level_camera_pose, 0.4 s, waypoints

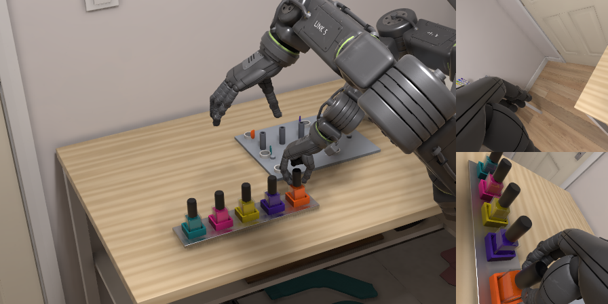R 118 928 1446, -1 100 0, -94 -1 34, 14, tips 6 26 103, 20 54 105, 5 51 104, -9 36 47, -18 35 42. L 7 581 1113, 0 100 0, 100 0 2, 81, tips 13 10 103, 18 -89 104, 3 -90 105, -11 -90 102, -24 -88 86. Base. Camera 993, -2 51 86, 100 4 0
R529732611499600500406499534014t500500500i500500500m500500500r500500500l500500500 L502645528500600500600500502081t500500500i500500500m500500500r500500500l500500500 B500500500

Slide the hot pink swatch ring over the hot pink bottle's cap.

R531722614500600501407500536028t506493501i500506500m500508500r500499506l500498505
